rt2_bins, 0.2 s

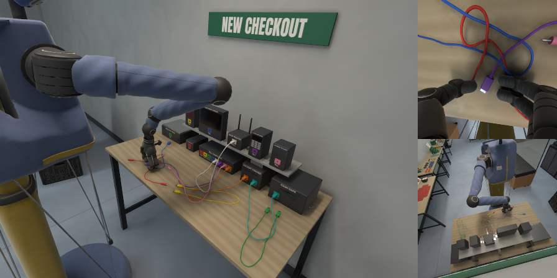R 492 -32 9, 3 17 -98, -13 -98 -17, 37, tips 0 -31 160, 15 28 160, -15 29 160. Base. Camera -145 -1050 787, 68 58 -45, 67 -74 6

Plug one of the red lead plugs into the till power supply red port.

0 128 128 133 128 128 128 186 128 125 129 128 124 127 128 124 127 128 128 128
